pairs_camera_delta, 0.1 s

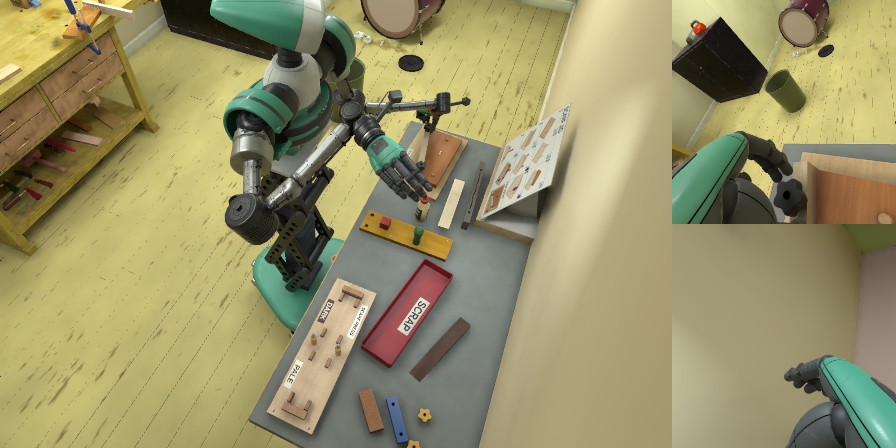R 183 -87 1014, 67 72 18, -1 25 -97, 96, tips 15 -12 123, 21 106 124, 4 106 125, -13 107 122, -28 104 102. L 373 -397 1888, 1 60 80, 24 78 -58, 44, tips 15 -17 124, 24 -76 125, 7 -77 125, -10 -40 66, -21 -39 60. Base. Camera 1375, 0 -59 -81

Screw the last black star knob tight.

R: position x=+0 y=-1 z=+0 thumb thumb_x=+0 thumb_y=+0 thumb_z=+0 | L: position x=+0 y=+0 z=+0 rotation rx=-0.1 ry=-1.3 rz=-1.0 thumb thumb_x=+0 thumb_y=-1 thumb_z=+0 index index_x=+0 index_y=+0 index_z=+0 ring ring_x=+0 ring_y=+0 ring_z=-1 little little_x=+0 little_y=+0 little_z=+0 | base forward=+0 left=+0 turn_left=+0.0
